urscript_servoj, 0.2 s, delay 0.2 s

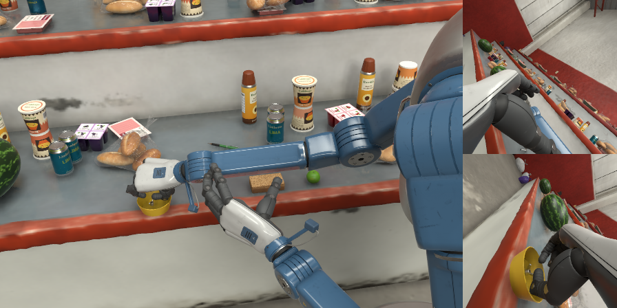R joints 39 -2 -49 56 -16 -35 16, 931 88 33, 53 -23 -81, 71 64 28, 4, tips 24 48 155, 25 85 157, 9 61 104, -14 57 94, -31 55 83. L joints -27 14 -15 123 18 13 70, 535 94 278, 58 -80 14, -76 -59 -26, 136, tips 21 15 175, 30 -148 177, 6 -149 178, -18 -150 173, -40 -147 146. Torso joints 227. Camera -24 834 963, 52 -65 -55, -79 -61 -4
servoj([0.6755, -0.0273, -0.8481, 0.9850, -0.2820, -0.6117, 0.2769]) # right
rq_move(247) # right
set_thumb([0.024, 0.048, 0.155]) # right
set_index([0.025, 0.085, 0.157]) # right
set_middle([0.009, 0.061, 0.104]) # right
set_ring([-0.014, 0.057, 0.094]) # right
set_little([-0.031, 0.055, 0.083]) # right
servoj([-0.4690, 0.2520, -0.2564, 2.1484, 0.3143, 0.2225, 1.2157]) # left
rq_move(0) # left
set_thumb([0.021, 0.015, 0.175]) # left
set_index([0.030, -0.148, 0.177]) # left
set_middle([0.006, -0.149, 0.178]) # left
set_ring([-0.018, -0.150, 0.173]) # left
set_little([-0.040, -0.147, 0.146]) # left
set_torso([0.227])

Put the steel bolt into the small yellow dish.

servoj([0.6769, -0.0261, -0.8476, 0.9818, -0.2802, -0.6082, 0.2763]) # right
set_thumb([0.025, 0.047, 0.154]) # right
set_index([0.025, 0.084, 0.157]) # right
set_middle([0.009, 0.062, 0.105]) # right
set_ring([-0.014, 0.058, 0.093]) # right
set_little([-0.030, 0.055, 0.085]) # right
